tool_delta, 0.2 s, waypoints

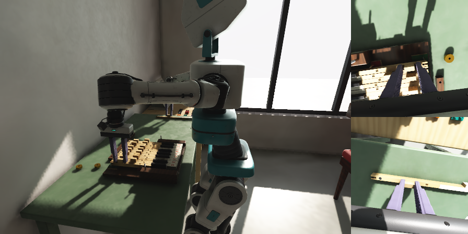R -56 489 1406, -3 98 -20, 98 0 -18, 25. L -250 465 735, 0 100 0, -98 0 17, 36. Base. Camera 525, 0 34 94, 100 1 0

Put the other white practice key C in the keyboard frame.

R497500489500500500490 L500500499500500500500 B500500500
